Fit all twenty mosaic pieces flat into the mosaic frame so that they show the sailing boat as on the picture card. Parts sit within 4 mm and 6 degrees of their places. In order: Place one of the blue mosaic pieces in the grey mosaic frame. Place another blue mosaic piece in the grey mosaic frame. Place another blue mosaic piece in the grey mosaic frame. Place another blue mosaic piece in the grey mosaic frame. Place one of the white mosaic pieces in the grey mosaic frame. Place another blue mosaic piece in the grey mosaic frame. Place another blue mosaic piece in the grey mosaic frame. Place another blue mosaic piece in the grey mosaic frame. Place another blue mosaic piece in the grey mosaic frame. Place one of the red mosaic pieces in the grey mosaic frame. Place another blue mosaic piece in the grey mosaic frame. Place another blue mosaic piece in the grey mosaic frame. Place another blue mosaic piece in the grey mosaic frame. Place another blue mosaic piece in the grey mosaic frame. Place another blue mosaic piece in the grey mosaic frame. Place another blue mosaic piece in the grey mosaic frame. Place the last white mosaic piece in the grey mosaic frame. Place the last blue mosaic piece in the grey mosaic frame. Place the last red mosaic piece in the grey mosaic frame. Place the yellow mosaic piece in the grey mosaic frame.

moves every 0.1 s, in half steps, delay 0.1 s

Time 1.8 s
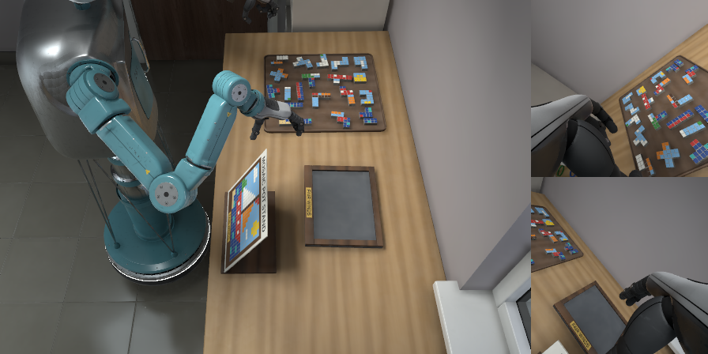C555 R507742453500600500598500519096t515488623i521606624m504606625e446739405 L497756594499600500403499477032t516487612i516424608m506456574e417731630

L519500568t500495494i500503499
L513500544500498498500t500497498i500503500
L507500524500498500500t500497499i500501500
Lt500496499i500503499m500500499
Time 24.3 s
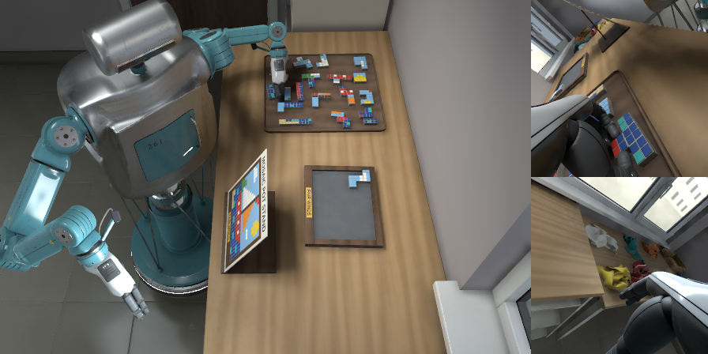C555 R421768353500600500565500424096t515488623i521606624m504606625e347763379 L510824571500600500485500599010t517471607i518436608m506456574e442774582

Lt500503500i499500500
Lt500498498i501503498m500500499
Lt501493496i502507496m500500497
Lt501489496i502510495
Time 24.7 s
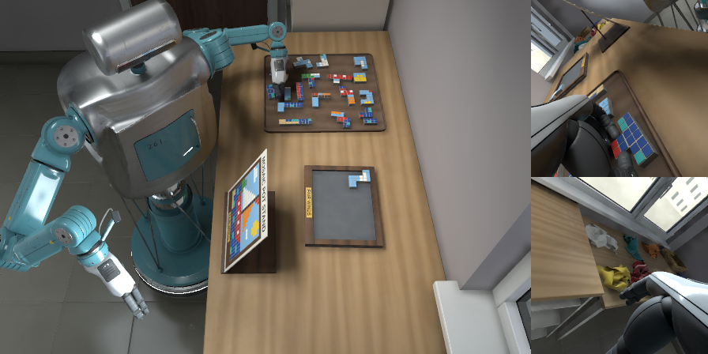C555 R421768353500600500565500424096t515488623i521606624m504606625e347763379 L510824571500600500485500599009t517471606i518437607m506456573e442773582

Lm500500497
Lt501489496i502512495m500500497
L500498500i502512495m500500497
L500482500m500500497
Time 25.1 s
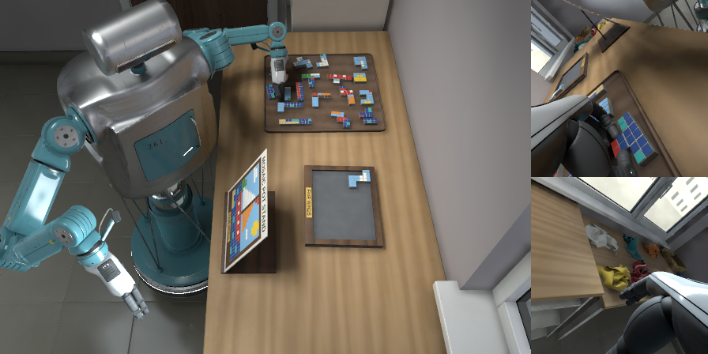C555 R421768353500600500565500424096t515488623i521606624m504606625e347763379 L510823571500600500485500599009t518470606i519437608m506456569e442773582

L500460500m500500497
L502450490
L505456477500502500500t501489495m500500497
L513468452500504500500
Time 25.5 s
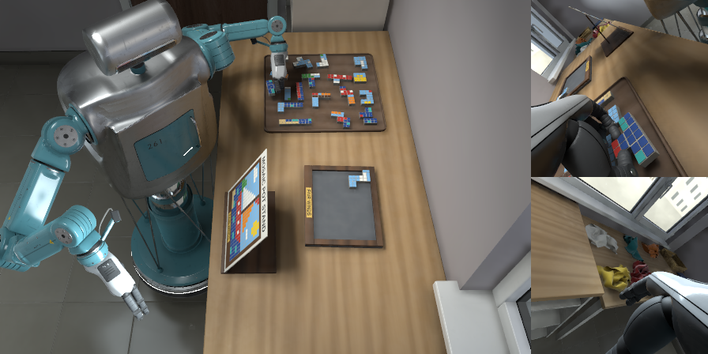C555 R421768353500600500565500424096t515488623i521606624m504606625e347763379 L510815568500600500485500599008t518470607i519437608m506456566e441771584

L522480421500504500500
L530488396500504500500m500499498
L532494384500506500500
L533498380498506500500
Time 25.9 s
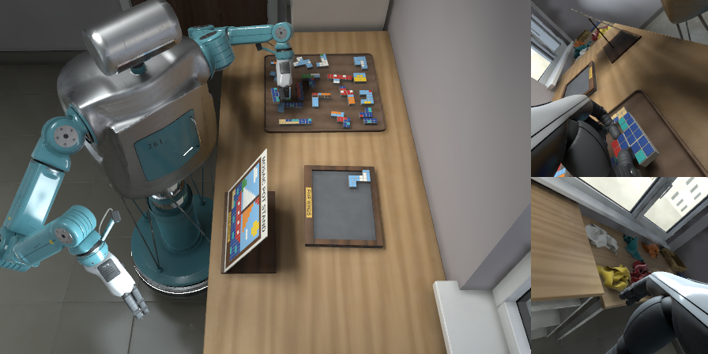C555 R421768353500600500565500424096t515488623i521606624m504606625e347763379 L516812549500600501489499599009t518470607i519437608m506455563e449774585

L533500380498506500500
L533500380498504500500
L533500380498504500500
L533498380498506500500
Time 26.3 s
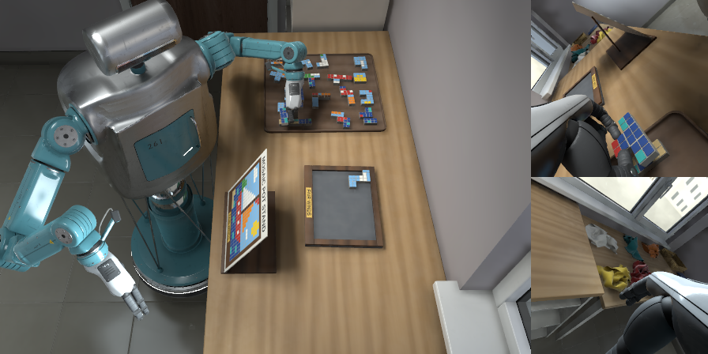C555 R421768353500600500565500424096t515488623i521606624m504606625e348763379 L523812523500600501493499600009t518470607i519437608m506455563e466779583

L533498380498506500500e606524467
L533500380498506500500e606522456
L535500381498506500500e608514449
L535500381e608506440
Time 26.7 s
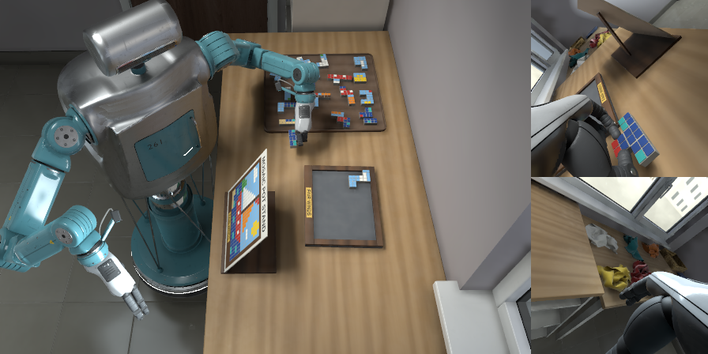C555 R421768353500600500565500424096t515488623i521606624m504606625e348763379 L530812498499600501497499600009t518470607i519437608m506455563e489783574

L535500381498504498500e602502429
L534500378498506498500e593504416
L534500378498506500500e581508404
L535502381498506500500e565514394
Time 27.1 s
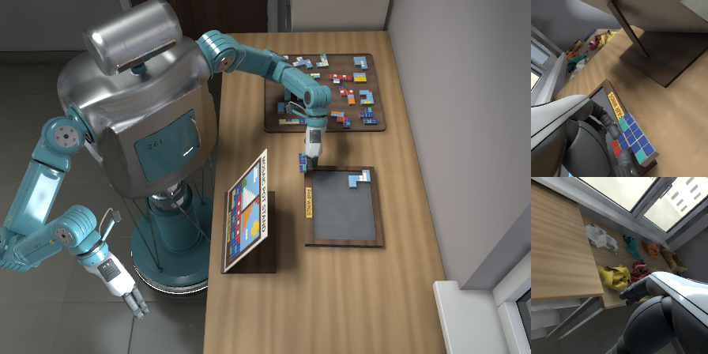C555 R421768353500600500565500424096t515488623i521606624m504606625e348763379 L537812473500600501501499600009t518470607i519437608m506455563e509784557

L535506381498506500500e549516384
L532512384
L528518396498504500500
L522520419498504500500
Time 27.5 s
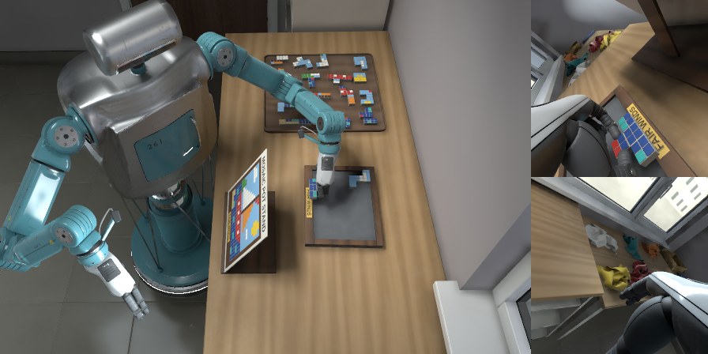C555 R421768353500600500565500424096t515488623i521606624m504606625e348763379 L544814449499600501504499600009t518470607i519437608m506455563e517786534

L514518446498504498500
L509512471
L503504488
L501500496
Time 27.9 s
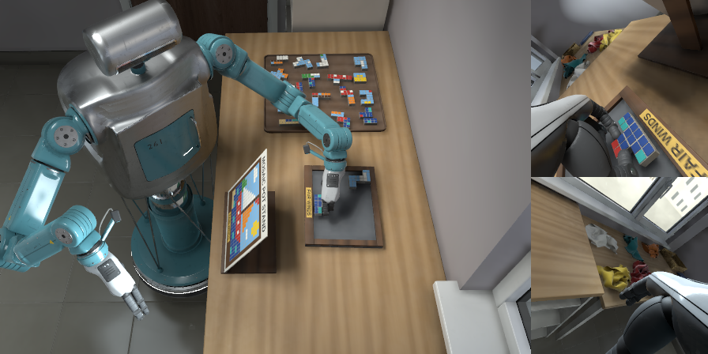C555 R421768353500600500565500424096t515488623i521606624m504606625e348763379 L546817442500600500506500600009t518470607i519437608m506455563e518786526

hold
hold
L500502500501500504500
L500504500502498509500
L500506500
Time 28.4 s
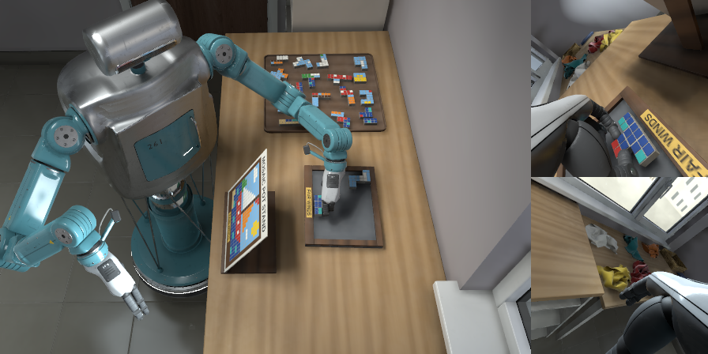C555 R421768353500600500565500424096t515488623i521606624m504606625e348763379 L546817442499600501506499600009t518470607i519437608m506455563e518786526

L498506500
L500508500
L500510500
L500512500
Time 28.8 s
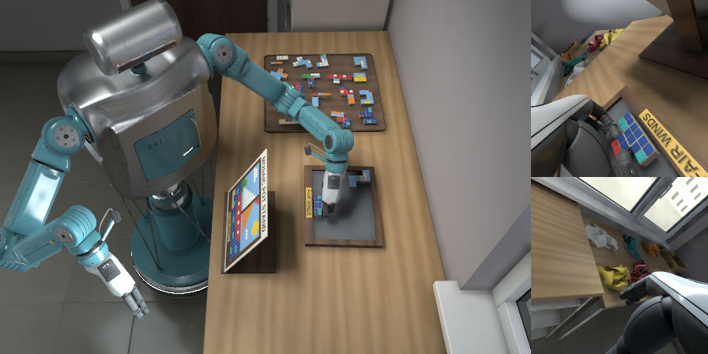C555 R421768353500600500565500424096t515488623i521606624m504606625e348763379 L546819442497600501505499600009t518470607i519437608m506455563e518787526

L498514502
L498512502
L496510499
hold
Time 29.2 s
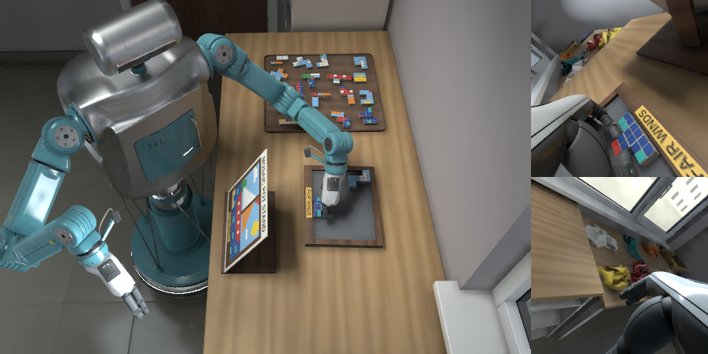C555 R421768353500600500565500424096t515488623i521606624m504606625e348763379 L545821442497600501505499600009t518470607i519437608m506455563e517788526

hold
hold
L500500500t500494498i500507497
Lt500501500i500501500
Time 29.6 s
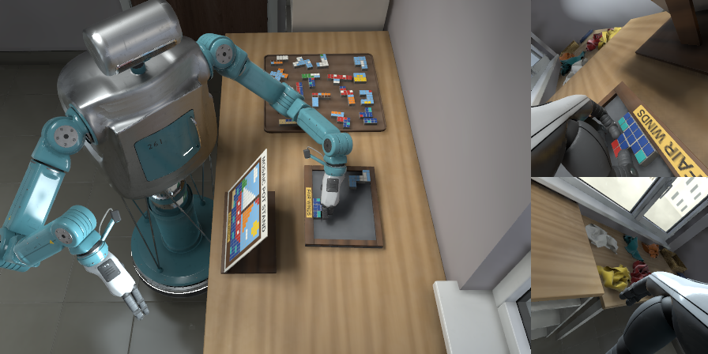C555 R421768353500600500565500424096t515488623i521606624m504606625e348763379 L545822442497600501505499600009t518470607i518437608m506455563e517788526

Li500499500
L500496500t500502500i501498500
L500484500t500502500i500497500
L499474504t500503500i500497500
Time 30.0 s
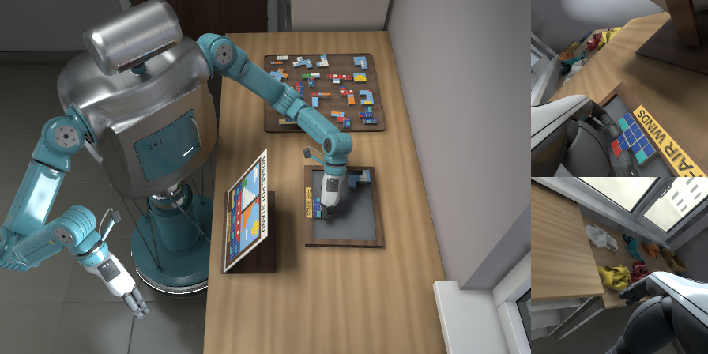C555 R421768353500600500565500424096t515488623i521606624m504606625e348763379 L545821442497600501505499600012t518472607i519435608m506455563e517787526

L502472519500492500500t499504500i499495500m500501504
L504478538500484498500t499502499i499496499m500502507
L508484572500472498500i499498499m500502508
L510490603498460498500m500500506e470502604
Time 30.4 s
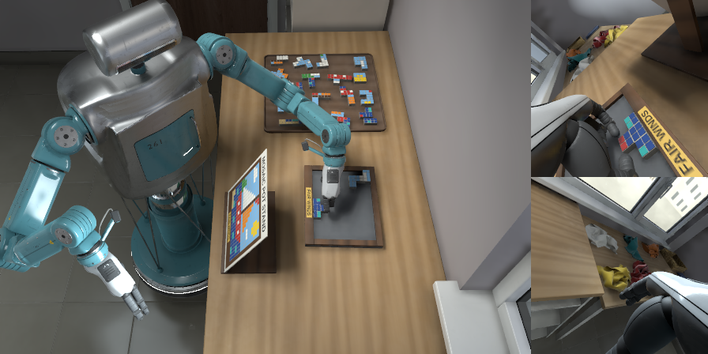C555 R421768353500600500565500424096t515488623i521606624m504606625e347763379 L546816450498600501494499600016t517475606i517431608m506457569e517787535

L507494625499456496500m500499504e454498621
L503498632501456496500m500499503e442494620
L499500633502456498500e428492609
L494500634502454500500e413498595
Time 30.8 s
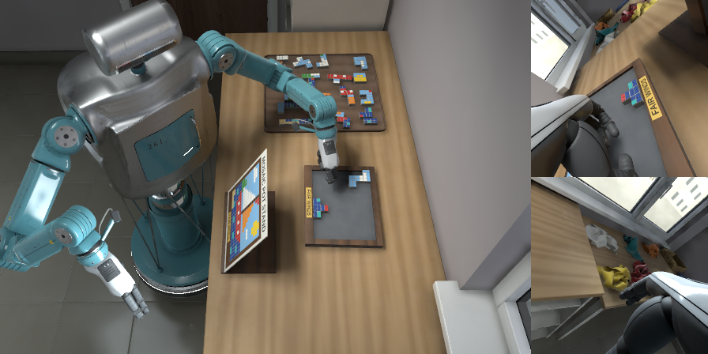C555 R421768353500600500565500424096t515488623i521606624m504606625e347763379 L547815477500600500462500593017t517475606i517431608m506456574e505786559

L488500635502454500500
L484502634502454500500
L480502633502454500500
L474504634502454500500
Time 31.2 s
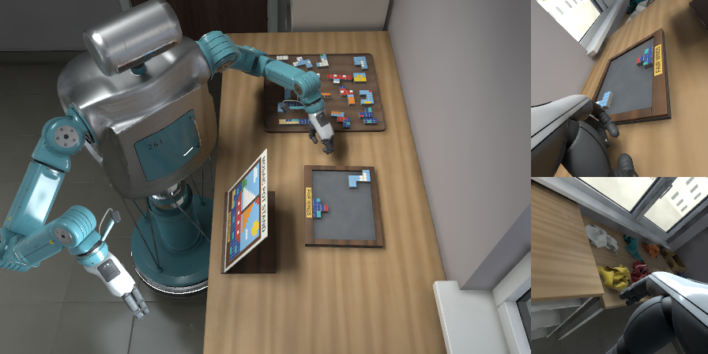C555 R421768353500600500565500424096t515488623i521606624m504606625e348763379 L544814505500600499434501575017t517475606i517431608m506456574e482786574

L468504634502454500500
L464502631502454502500
L458502630502454502500
L452504629502454500500e375482490
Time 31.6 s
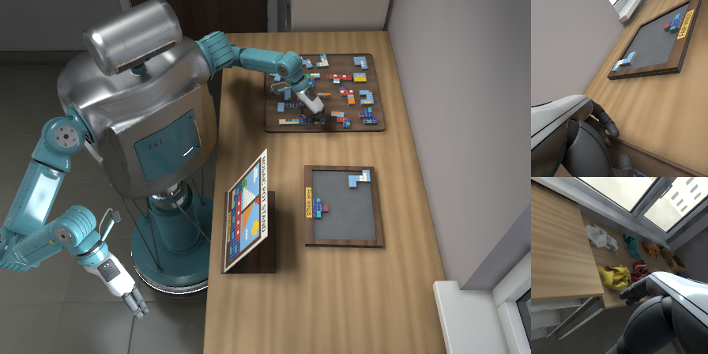C555 R421768353500600500565500424096t515488623i521606624m504606625e348763379 L536814532500600500413500549017t517475606i517431608m506456574e455783579

L447508625500454500500
L446514621500454500500
L447520609502456500500
L453522592502460500500e426464483
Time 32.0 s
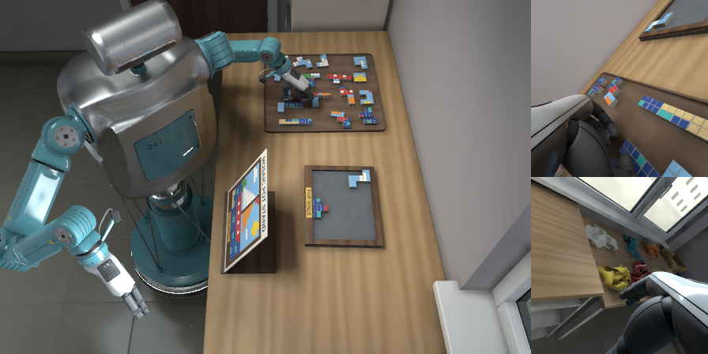C555 R421768353500600500565500424096t515488623i521606624m504606625e348763379 L525817557500600500402500518017t517475606i517431608m506456574e431778574

L465520564502470500500e451456501
L477516540500482500500e472460508
L489508520500492500500e488478506
hold
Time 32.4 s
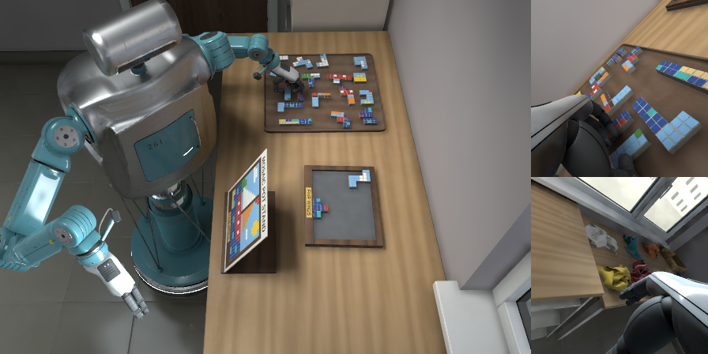C555 R421768353500600500565500424096t515488623i521606624m504606625e348763379 L519820567500600500400500503017t517475606i517431608m506456574e424771574

hold
hold
L500506498e500498502
L502510498e501494506
L502512500e504488511
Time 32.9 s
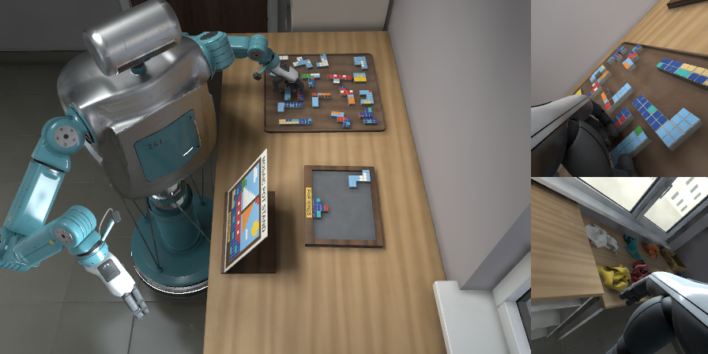C555 R421768353500600500565500424096t515488623i521606624m504606625e348763379 L520821567500600500400500503017t517475606i517431608m506456574e424770575

L498510500e502488509
L489506502e492480506
L481502502e483476502
L477502501e479472501
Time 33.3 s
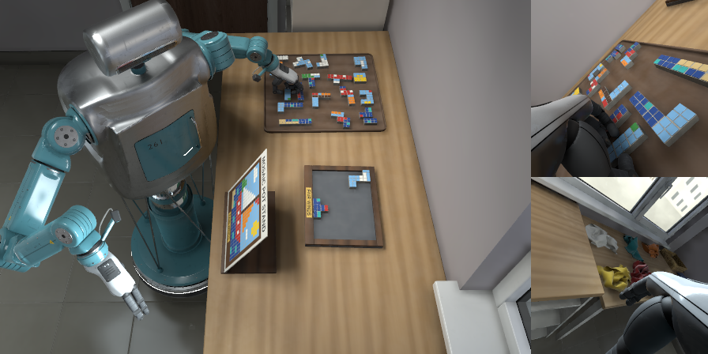C555 R421768353500600500565500424096t515488623i521606624m504606625e348763379 L518822567500600500400500503017t517475606i517431608m506456574e422766576

L480504499e484476500
L488504499e495480505
L496504501e500484508
L502502500e508486512
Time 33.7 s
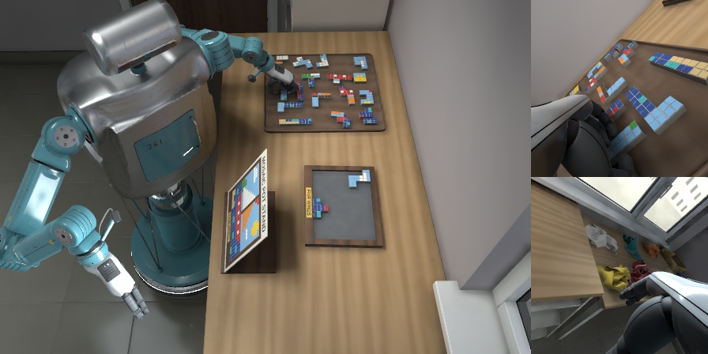C555 R421768353500600500565500424096t515488623i521606624m504606625e348763379 L515823567500600500400500503017t517475606i517431607m506456574e420762577

L504502499e511488513
L504502499
hold
hold
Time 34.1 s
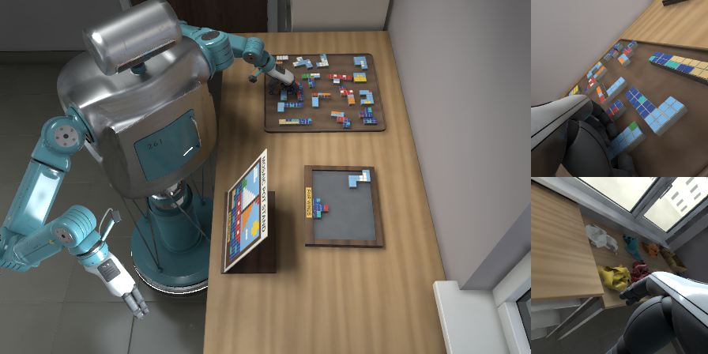C555 R421768353500600500565500424096t515488623i521606624m504606625e347763379 L516823567500600500400500503017t517475606i517431607m506456574e422760579

hold
Lt500495500i500505500
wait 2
Li501505500
Li500502500
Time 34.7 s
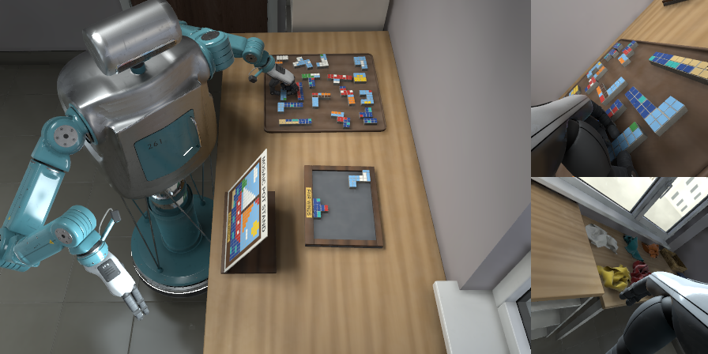C555 R421768353500600500565500424096t515488623i521606624m504606625e347763379 L516823567500600500400500503010t517471606i518436608m506456574e422760579

Lt500501499i500502499
Lt501498498i501504497m500500498
Lt501494497i501507496m500500497
L500498500m500500497
L500496500t500492497i501508497m500500497
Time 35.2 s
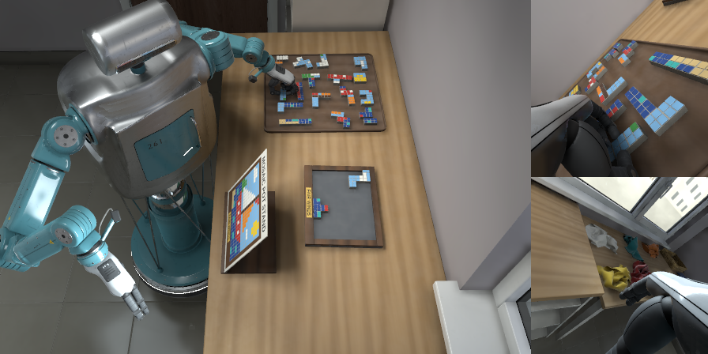C555 R421768353500600500565500424096t515488623i521606624m504606625e347763379 L516823567500600500400500503009t518471606i518437607m506456572e422760579

L500482500m500500497
L500460500m500500497e495486503
L508450494t500493497m500500497e500498502
L520458486e516520502
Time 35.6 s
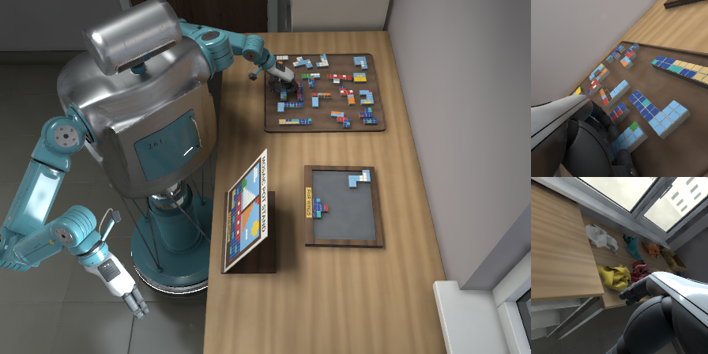C555 R421768353500600500565500424096t515488623i521606624m504606625e348763379 L516818567500600500400500503008t518470606i518437608m506456568e421759579

L542470469i502509496m500500497e542552503
L565480447e575572511
L580490428m500500497
L587496415
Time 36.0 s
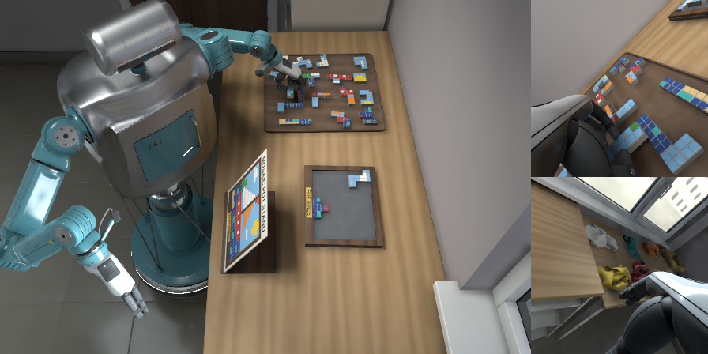C555 R421768353500600500565500424096t515488623i521606624m504606625e348763379 L526812559500600500400500503008t518470606i518437608m506456565e436771582

L586498409
L583498406m500499499
L578498401
L572498397
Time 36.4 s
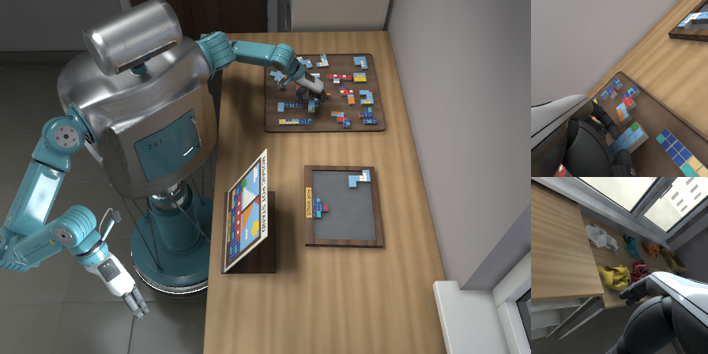C555 R421768353500600500565500424096t515488623i521606624m504606625e348763379 L544812540500600500400500503009t518470606i518437608m506456563e465783580

L565500394
L560500390e624512450
L554498387500508500500e614502448
L549498384500520500500e603494445
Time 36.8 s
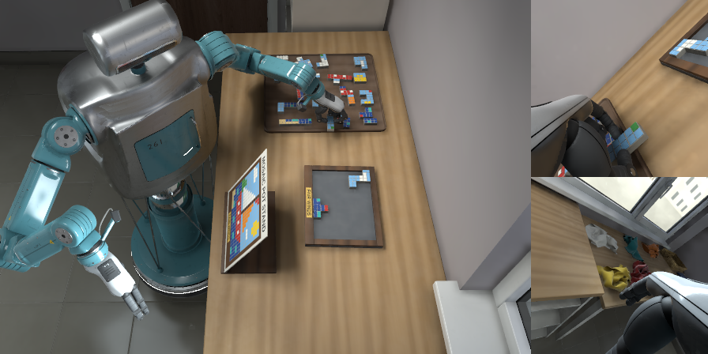C555 R421768353500600500565500424096t515488623i521606624m504606625e348763379 L558812517500600501400500503009t518470606i518437608m506455563e492786570

L543500383498540500500
L536500379498560500500
L528500383498574500500
L522500394498578502500
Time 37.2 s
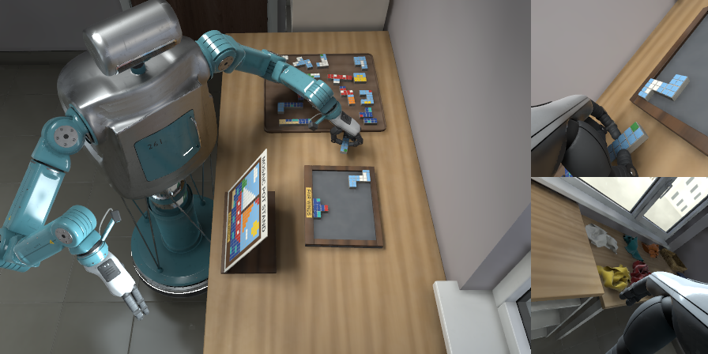C555 R421768353500600500565500424096t515488623i521606624m504606625e348763379 L567812492500600502406499535009t518470606i518437608m506455563e509781560

L515500417496580501500
L507498444496580501500
L501502467496580501500
L501506486496580501500
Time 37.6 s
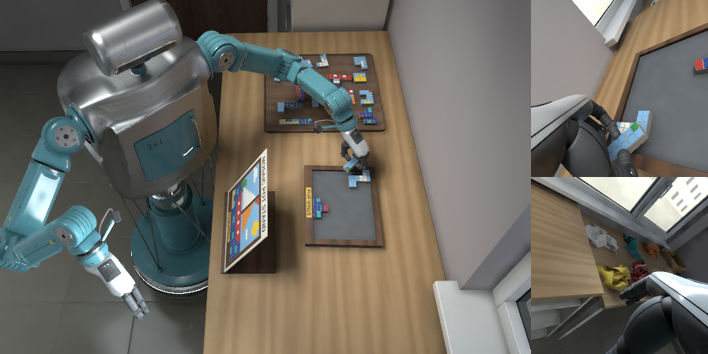C555 R421768353500600500565500424096t515488623i521606624m504606625e348763379 L569812477500600502440498580009t518470606i518437608m506455563e519774556

L499512496496578499500e518490484
L498518498496574499500
L498520498498562502500
L500514500500544500500
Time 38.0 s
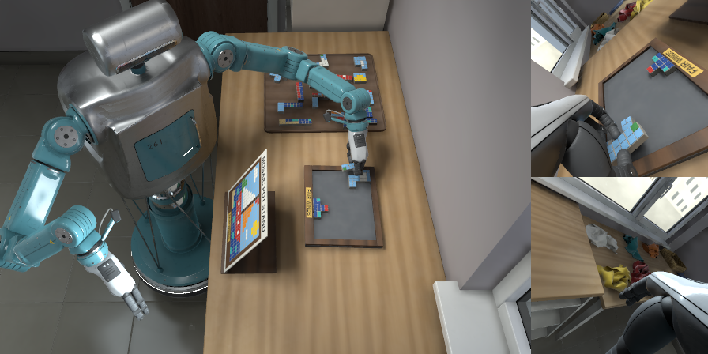C555 R421768353500600500565500424096t515488623i521606624m504606625e348763379 L570815476500600500491500600009t518470606i518437608m506455563e522773551

L500508500500524500500
L498504500
L500502500500502500500
hold
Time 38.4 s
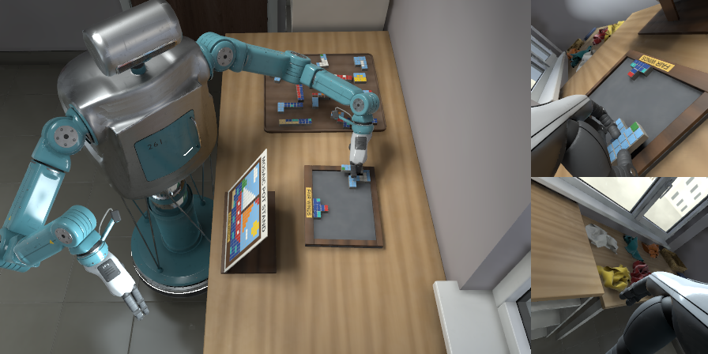C555 R421768353500600500565500424096t515488623i521606624m504606625e348763379 L569816476500600500506500600009t518470606i518437608m506455563e523773549

L500500500
hold
L500502498500496502500
L500504498500494502500
L500506500
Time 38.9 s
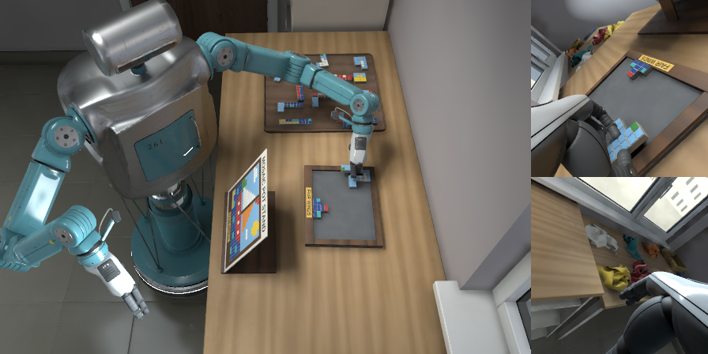C555 R421768353500600500565500424096t515488623i521606624m504606625e348763379 L570817476499600500505500600009t518470606i518437608m506455563e523773548

L500508500500498500500
L500508500
L500508500
L500508498
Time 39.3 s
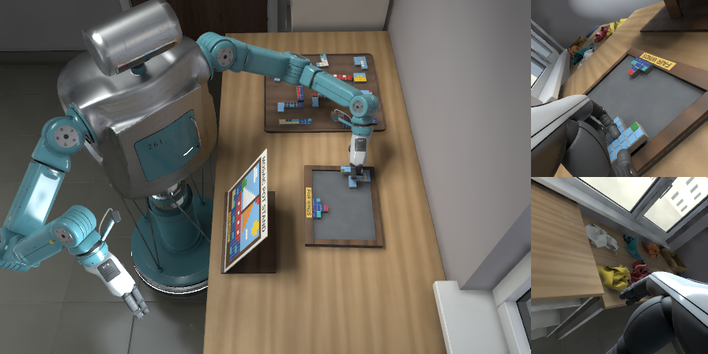C555 R421768353500600500565500424096t515488623i521606624m504606625e348763379 L569818476499600500503500600009t518470606i518437608m506455563e523774548

L501506496
hold
hold
L500500500
